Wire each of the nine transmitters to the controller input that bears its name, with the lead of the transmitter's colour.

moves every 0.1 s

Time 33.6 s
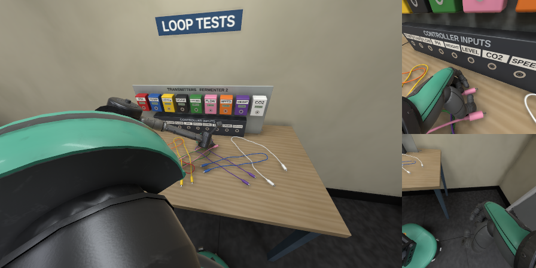C540 R630596190458589516565517574012t517528606i518566608m506543574r490540566l479539560e565580134 L507641397542586530558500419008t518470606i518436608m506457574r490460566l479461560e438551336 E552537

Lt500502500
Li499499500
Lt500498501i500502501
Lt500496501i500504501
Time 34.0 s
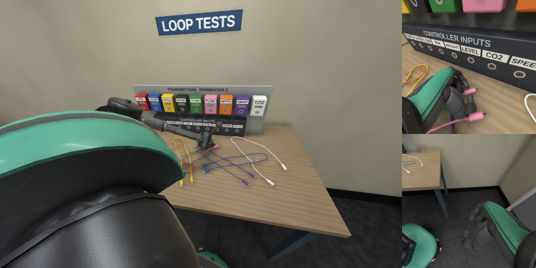C540 R630596190458589516565517574012t517528606i518566608m506543574r490540566l479539560e565580134 L507641397542586530558500419008t518470606i518437608m506457574r490460566l479461560e438551336 E552537

hold
Lt499496500i500505500
Li500505500
Li500505500
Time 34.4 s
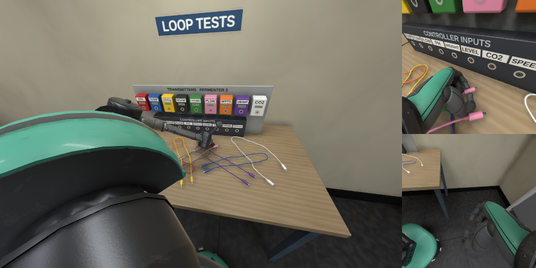C540 R630596190458589516565517574012t517528606i518566608m506543574r490540566l479539560e565580134 L507641397542586530558500419002t518466607i518441608m506457574r490460566l479461560e438551336 E552537

Lt500499499i501503499l500500499
Lt501492495i502510495m500500498r500500498l500500498
Lt501485491i503515491m500500497r500500497l501500497
Lt501483490i503516490m500500497r500500497
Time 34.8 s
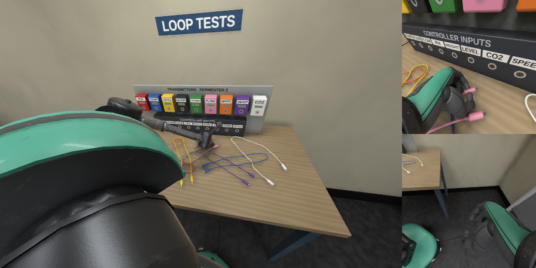C540 R630596190458589516565517574012t517528606i518566608m506543574r490540566l479539560e565580134 L506641397542586530558500419000t518465606i519443607m506457572r490460564l479461558e438551336 E552537

L500501499i503516490m500500497r500500497l501499497
Lm500500497r500500497
Lt502483491m500500497r500500497l500500498
Lm500500497r500500497l500500498
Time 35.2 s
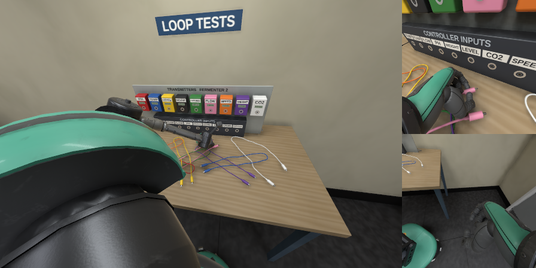C540 R630596190458589516565517574012t517528606i518566608m506543574r490540566l479539560e565580134 L506641397542586530558500419000t518464606i519443608m506457568r490460560l479460555e438551336 E552537

hold
L500500500m500500497r500499497l500499498
L498490499
L495478498500499500500
L486463496499496500500t501488493i502513492m500499498r500499499l500499498
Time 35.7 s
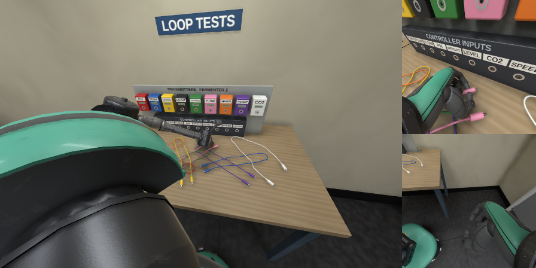C540 R630596190458589516565517574012t517528606i518566608m506543574r490540566l479539560e565580133 L506637397542586530559500419000t518464606i519443608m506457565r490459557l479459552e435549335 E552537

L476456493498491500500t501492496i502509495m500499498r499499498
L467456491497487500500
L461462490496484499500t501490495i499511494m500499499r499499499
L458471491496482499500t502488493i501512492r500498500
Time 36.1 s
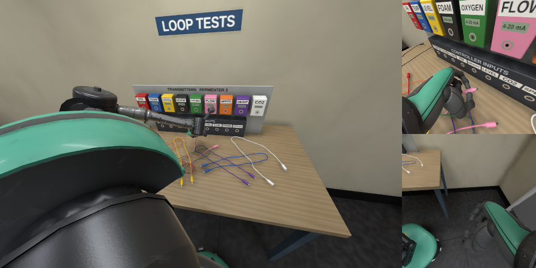C540 R630596190458589516565517574012t517528606i518566608m506543574r490540566l479539560e565580134 L493620394537587534572497430000t518465606i519443608m506455563r490458556l478458551e425539331 E552537

L457478493496481499500t502487492i503514492
L458486494496481499500t502485491i503515490
L459493496496480499500t502483490i504516489e487492489
L461500498496480498500
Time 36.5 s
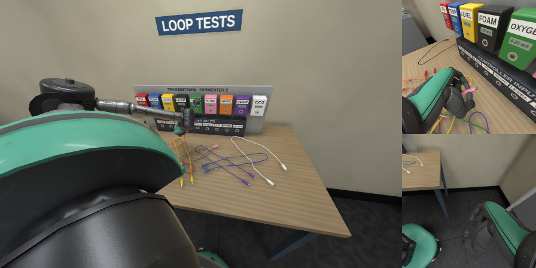C540 R630596190458589516565517574012t517528606i518566608m506543574r490540566l479539560e565580134 L475613391528588538588492453000t518464606i519443608m506455562r490457556l478458551e417532325 E552537

L462505501496481498500t502485492i503515491
L463513504496481498500t501489494i502511493r500500499
L466519508497482498500t501493497i502508496
L473524512498486499500
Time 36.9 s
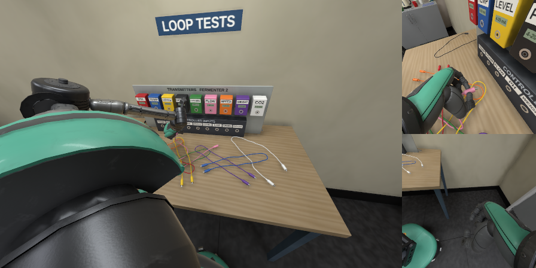C540 R630596190458589516565517574012t517528606i518566608m506543574r490540566l479539560e565581134 L460618393520589540597487479001t518465606i518443608m506455562r490457555l478458551e416532324 E552537

L480524515498490499500
L489521516t501491495i501510494
L495515514500498500500t501489494i501511493
L499507508t501487493i502513492
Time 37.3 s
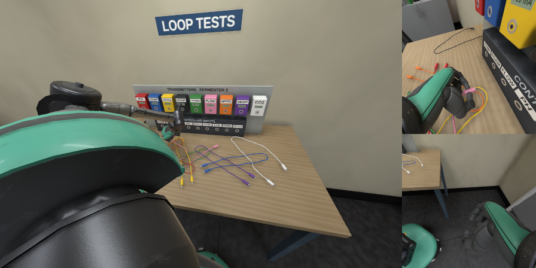C540 R630596190458589516565517574012t517528606i518566608m506543574r490540566l479539560e565580134 L454627399517590541598486488001t518465606i518443608m506455562r490457555l478458551e420535327 E552537

Lt501488494i502512493
Lt501493496i502508496
hold
L500500500t503492496
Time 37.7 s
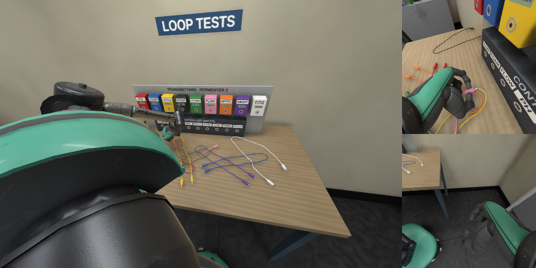C540 R630596190458589516565517574012t517528606i518566608m506543574r490540566l479539560e565581134 L454627400517590541598486488001t517465606i521444608m506455562r490457555l478458551e420536327 E552537

hold
hold
hold
L502502509
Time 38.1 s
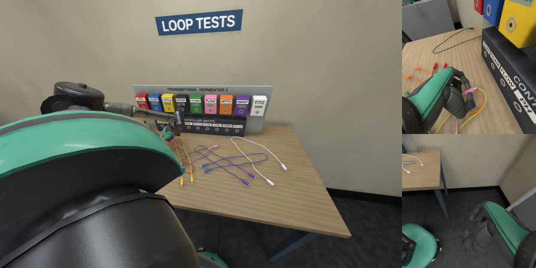C540 R630596190458589516565517574012t517528606i518566608m506543574r490540566l479539560e565580134 L454627400517590541598486488001t518465606i520444608m506455562r490457555l478458551e420536327 E552537

L504504519
L506505527
L507505529
L505504525i500508495
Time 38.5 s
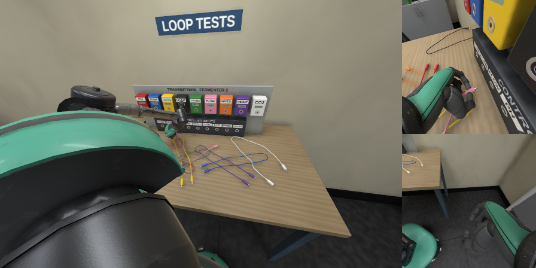C540 R630596190458589516565517574012t517528606i518566608m506543574r490540566l479539560e565580134 L456630410517590541598486488001t518465606i520444608m506455562r490457555l478458550e426540331 E552537

L503503517t502489495i501510494
L501501508t502490495i501509494
Lt501492496i500508495
Lt502492496
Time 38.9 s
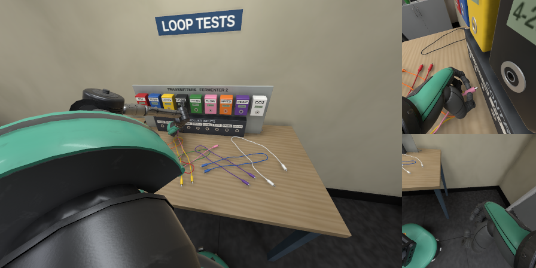C540 R630596190458589516565517574012t517528606i518566608m506543574r490540566l479539560e565580134 L457630414517590541598486488001t518465606i520444608m506455562r490457555l478458550e429542333 E552537

hold
Li501507496
L500500500
L500500501499504500500
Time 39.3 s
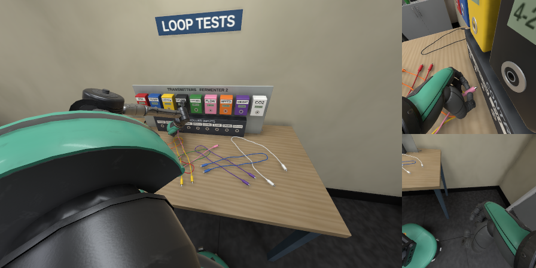C540 R630596190458589516565517574012t517528606i518566608m506543574r490540566l479539560e565580134 L456630414517590541598487488001t519465606i518444608m506455562r490457555l478458550e429542333 E552537

L500500502497508501500
L499499502497510501500
L500499503497509500500
L500499502498506500500
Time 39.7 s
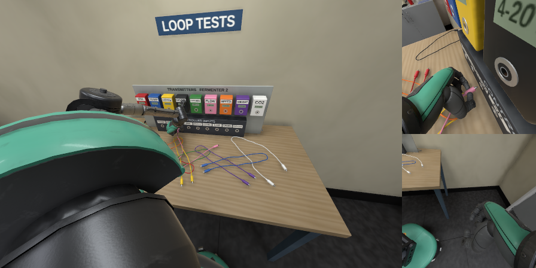C540 R630596190458589516565517574012t517528606i518566608m506543574r490540566l479539560e565580134 L457631415521591535596487477001t519465606i518444608m506455562r490457555l478458550e428542333 E552537

hold
hold
L500499503499503500500
L500498505498506500500
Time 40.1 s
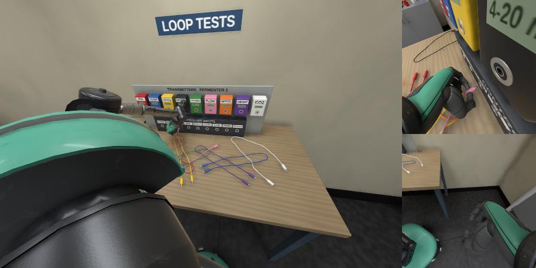C540 R630596190458589516565517574012t517528606i518566608m506543574r490540566l479539560e565580134 L457630415522592533595487473001t519465606i518444608m506455562r490457555l478458550e428541332 E552537

L500498506
L500499505
L501499505
L501499505
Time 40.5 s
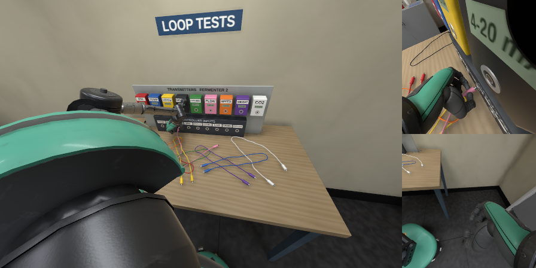C540 R630596190458589516565517574012t517528606i518566608m506543574r490540566l479539560e565580134 L457630417523592531594486470001t519465606i518444608m506455562r490457555l478458550e428542333 E552537

L502499505t500490495i502509494
Lt500488494i502511493
L501500501t501487493i503512492
Lt502485492i503514491
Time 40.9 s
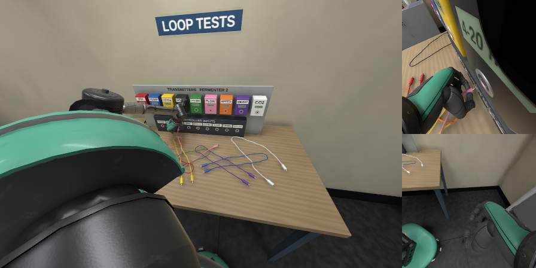C540 R630596190458589516565517574012t517528606i518566608m506543574r490540566l479539560e565580134 L457630418523592531594486470001t518465606i518444608m506455562r490457555l478458550e429542333 E552537

Lt502484491i503515490
Lt502483490i504516489
hold
hold
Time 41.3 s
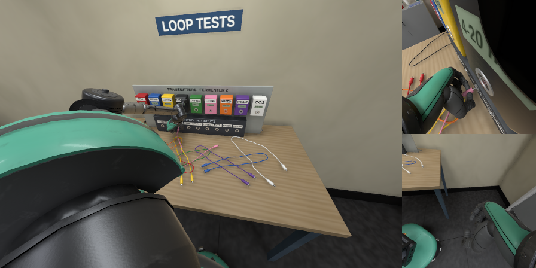C540 R630596190458589516565517574012t517528606i518566608m506543574r490540566l479539560e565580134 L457630418523592531594486470000t518465606i518444608m506455562r490457555l478458550e429542333 E552537

hold
hold
hold
L499500497
L499500493
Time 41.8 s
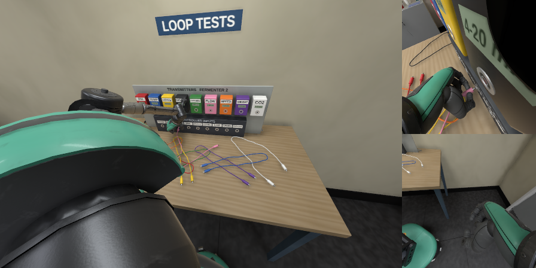C540 R630596190458589516565517574012t517528606i518566608m506543574r490540566l479539560e565580134 L457630418523592531594486470000t518465606i518444608m506455562r490457555l478458550e429542333 E552537

L498500491t502485491i503515490
L498500492t501490494i502511493
Lt501493496i502508495
L500500498
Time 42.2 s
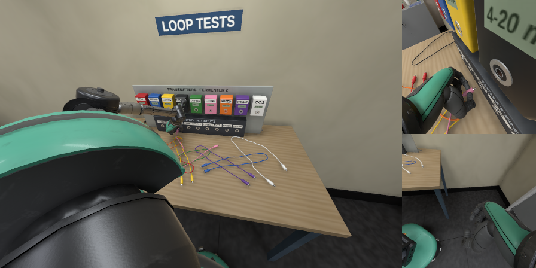C540 R630596190458589516565517574012t517528606i518566608m506543574r490540566l479539560e565580134 L456630415523592531594486470001t518465606i519444608m506455562r490457555l478458550e427541332 E552537

hold
hold
hold
hold
hold
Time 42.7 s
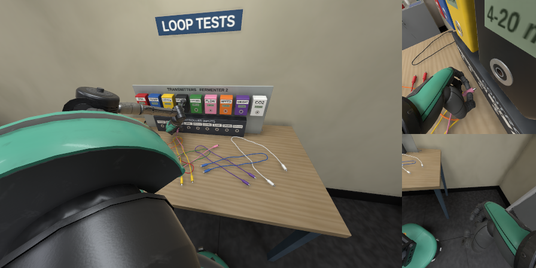C540 R630596190458589516565517574012t517528606i518566608m506543574r490540566l479539560e565580134 L456630415523592531594486470001t518465606i520444608m506455562r490457555l478458550e427541332 E552537

L501501502502496499500
L501503504504492498500
L501503505503493498500
L501502505502496499500
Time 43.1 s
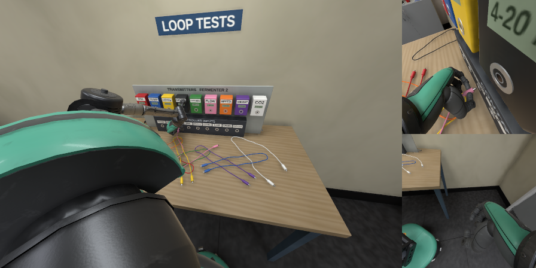C540 R630596190458589516565517574012t517528606i518566608m506543574r490540566l479539560e565580134 L457631417523590536596485477001t518465606i520444608m506455562r490457555l478458550e428542333 E552537

L501500505
L501500504
L501499504
L501499505
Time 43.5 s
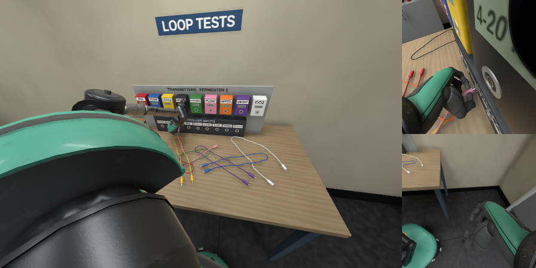C540 R630596190458589516565517574012t517528606i518566608m506543574r490540566l479539560e565580134 L457631419522590537596485478001t518465606i520444608m506455562r490457555l478458550e430543334 E552537

hold
Lt501491496i501509495
L501500501t501489495i501510494
Lt502488494i502512493
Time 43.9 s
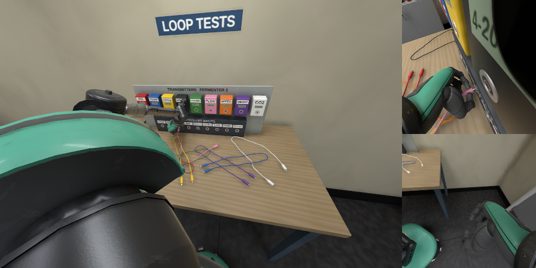C540 R630596190458589516565517574012t517528606i518566608m506543574r490540566l479539560e565580134 L457631419522590537596485478001t517465606i519444608m506455562r490457555l478458550e430543334 E552537

Lt502486492i502513491
Lt502484491i503515490
Lt503483490i504516489
hold
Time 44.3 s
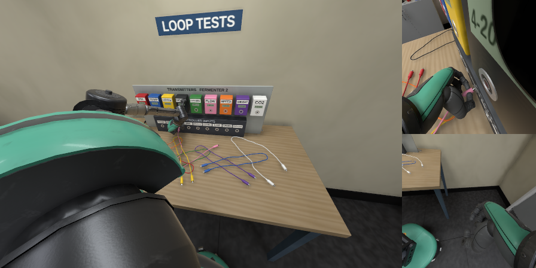C540 R630596190458589516565517574012t517528606i518566608m506543574r490540566l479539560e565580134 L457631419522590537596485478001t518465606i519444608m506455562r490457555l478458550e430543334 E552537

hold
hold
L500499502502499499500
L501498502504499499500
L502497504504499499500
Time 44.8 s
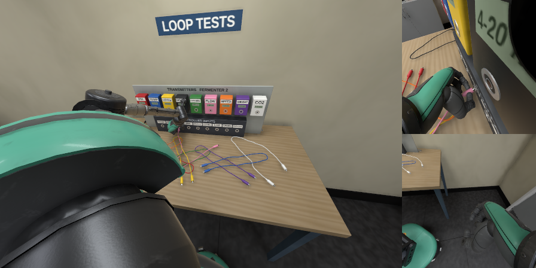C540 R630596190458589516565517574012t517528606i518566608m506543574r490540566l479539560e565580134 L458631419523589540596485478001t518465606i518444608m506455562r490457555l478458550e430543334 E552537

L502497505503500499500
L503498506502500500500
L504498506
L504498506
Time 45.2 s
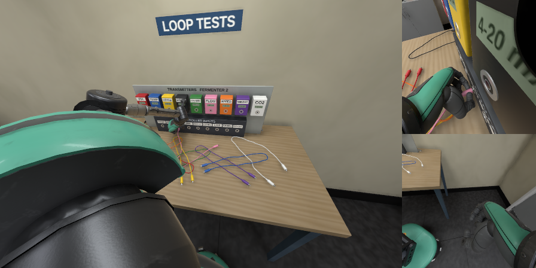C540 R630596190458589516565517574012t517528606i518566608m506543574r490540566l479539560e565580134 L458630421522588542597486479001t518465606i518443608m506455562r490457555l478458550e431544334 E552537

L505499505
hold
hold
L502499501t502486492i503516489
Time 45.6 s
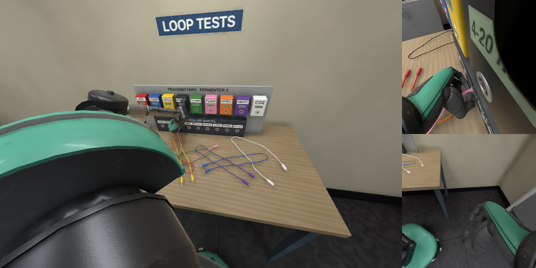C540 R630596190458589516565517574012t517528606i518566608m506543574r490540566l479539560e565580134 L458630422522588542597486479001t518464606i518443608m506455562r490457555l478458550e431544334 E552537

L500500499t502489495i503512492
L499500497t501492496i502510493
L500500496t501494497i502508495
L500500495t500495498i501506496
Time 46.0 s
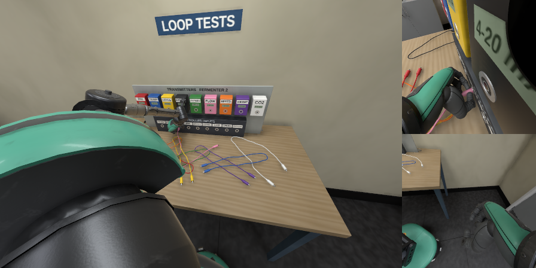C540 R630596190458589516565517574012t517528606i518566608m506543574r490540566l479539560e565580133 L457630421523588542597485478001t519465606i518443608m506455562r490457555l478458550e430543333 E552537

L500500494t499496498
L500500494
L500500496t499497499i501505497
Lm500500501r500500501l500500501
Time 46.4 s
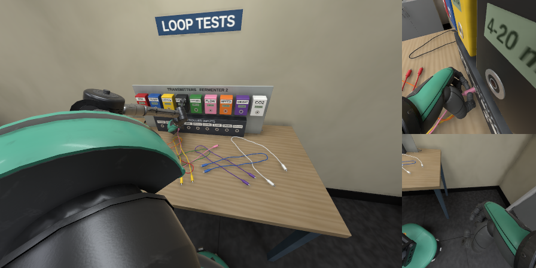C540 R630596190458589516565517574012t517528606i518566608m506543574r490540566l479539560e565580134 L457630419523588542597485478001t519465606i518443608m506455562r490457555l478458550e429543333 E552537

Lt499497499
Lt499498499i500503498
Lt500499500i500501500r500500499
Lt500501500i500499500m500500499l500500499
Li500499500
Lt500502500i500498500
Lt500503501i500498500
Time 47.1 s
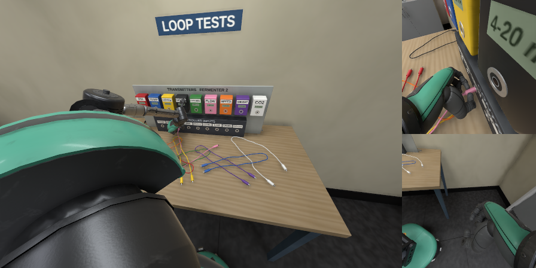C540 R630596190458589516565517574012t517528606i518566608m506543574r490540566l479539560e565580134 L457630419523588542597485478004t519467606i518442608m506455562r490457555l478458550e429543333 E552537

Lt500506501i499493499m500501502r500501502l501500501
Lt499504500m500501506r500501504l501501504
Lt499501499i499496500l501503504
Lm500500506r500502506l500501504
